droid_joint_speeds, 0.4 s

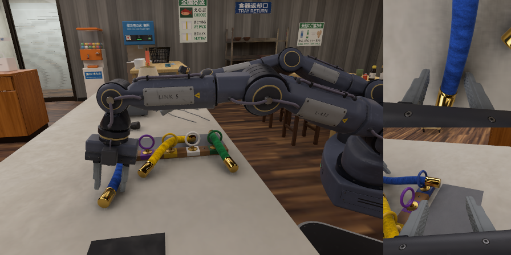R joints -28 77 1 35 42 28 111, 707 269 125, 45 80 -40, 87 -49 0, 54. L joints 30 61 -4 19 -14 78 94, 616 592 23, 15 11 -98, -79 -59 -19, 50. Torso joints 357. Camera 184 909 341, 49 -80 -33, -86 -52 -2

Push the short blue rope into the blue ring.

[0.01, 0.00, 0.02, 0.01, 0.01, -0.01, -0.02, 0.38, 0.00, 0.01, 0.00, -0.02, 0.00, 0.02, 0.00, 0.88, 0.000]
